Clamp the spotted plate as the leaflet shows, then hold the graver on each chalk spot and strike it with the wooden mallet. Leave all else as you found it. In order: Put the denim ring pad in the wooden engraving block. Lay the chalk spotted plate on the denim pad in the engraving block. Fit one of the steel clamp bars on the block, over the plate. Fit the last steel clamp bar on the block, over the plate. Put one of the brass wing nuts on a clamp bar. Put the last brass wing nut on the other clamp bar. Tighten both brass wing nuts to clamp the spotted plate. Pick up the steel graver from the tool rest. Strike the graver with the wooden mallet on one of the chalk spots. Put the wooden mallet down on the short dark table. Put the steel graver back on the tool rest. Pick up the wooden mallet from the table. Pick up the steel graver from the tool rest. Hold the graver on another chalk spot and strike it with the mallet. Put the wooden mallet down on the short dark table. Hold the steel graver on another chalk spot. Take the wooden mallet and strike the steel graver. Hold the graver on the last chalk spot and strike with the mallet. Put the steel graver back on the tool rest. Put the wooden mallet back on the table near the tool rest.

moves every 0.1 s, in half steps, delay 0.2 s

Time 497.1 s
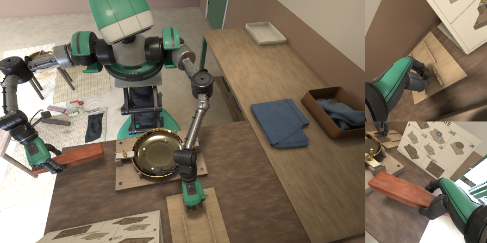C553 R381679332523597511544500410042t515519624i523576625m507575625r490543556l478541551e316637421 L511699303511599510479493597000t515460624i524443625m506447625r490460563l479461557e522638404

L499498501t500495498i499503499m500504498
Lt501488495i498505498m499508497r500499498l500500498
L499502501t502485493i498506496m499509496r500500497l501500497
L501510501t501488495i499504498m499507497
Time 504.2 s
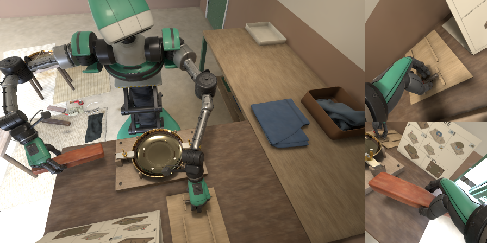C553 R381679332523597511544500410042t515519624i523577625m506575626r490543556l478541551e316637421 L514702303501600506476495597018t515470625i524437626m506437625r491460566l479461560e527641406

Lt500500499i500507500m500505500
Lt500501500i500502500m500503500
Lt501493498i499503498m500502498r499500499l500500499
Lt501487497i499503498m500502498r499500497l500500498
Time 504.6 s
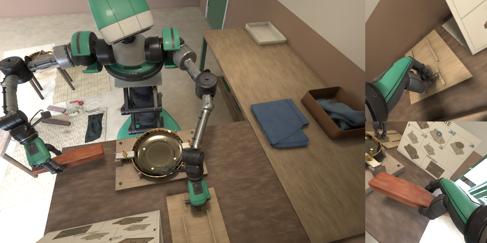C553 R381679332523597511544500410042t515519624i523577625m506575626r490543556l478541551e316637421 L514702303501600505476495597010t515469625i524444626m506443626r491460566l479461560e527641407

Lt501485496i499504498m500503498l501500497
Lt501488496i499505498r500500497
Lt501489497i499506498m500505498r500500497l501499497
hold
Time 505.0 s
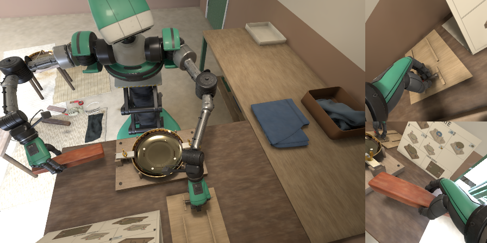C553 R381679332523597511544500410042t515519624i523577625m506575626r490543556l478541551e316637421 L514702303501600506476495597008t515465624i524443626m506441625r490460563l479461557e527641407

Lt501490497r500500497l500500498
Lt502488496i498507497m499506497r500500497l500500498
L500494500t502486495i498508497m499507497l500500498
L500488500t502485495r500499497l500499498
